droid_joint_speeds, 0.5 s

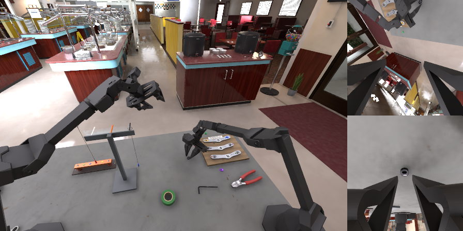R joints 31 39 75 32 73 -109, 431 -125 23, -31 39 -86, -78 -62 0, 25. L joints 47 22 45 1 65 47, 462 30 361, 49 -56 -67, 16 81 -56, 66. Camera -73 -6 684, 80 -6 -59, -7 -100 0

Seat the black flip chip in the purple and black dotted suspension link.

[0.00, 0.02, 0.02, 0.01, -0.03, -0.01, 0.62, 0.00, 0.00, 0.00, 0.00, 0.00, 0.00, 0.00]
